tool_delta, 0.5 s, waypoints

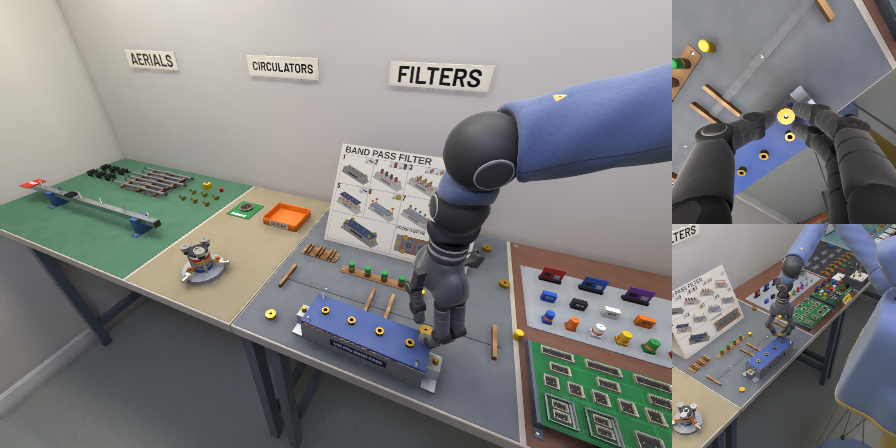R 171 484 360, -1 100 0, 32 0 -95, 21, tips 0 -22 176, 15 21 178, -15 21 178. Camera 577, 0 57 82, 100 0 0

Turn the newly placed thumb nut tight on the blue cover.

R497501500500500389499t500500500i500500500m500499500
